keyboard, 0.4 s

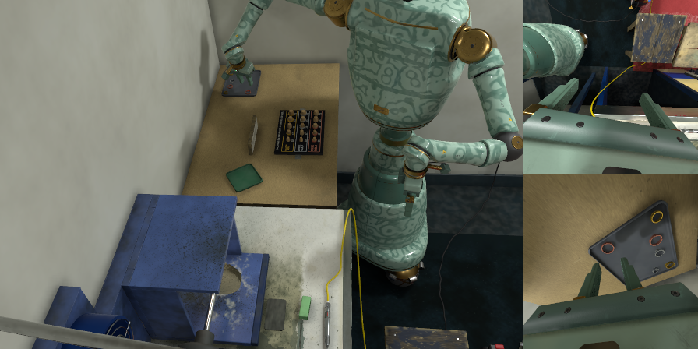R -194 1293 1811, 14 95 27, -88 0 48, 36. L 348 1219 1022, 1 100 0, -31 0 -95, 110. Base. Camera 1358, -7 72 69, 100 10 0

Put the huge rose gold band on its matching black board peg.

R> d2 f19 s1 q3
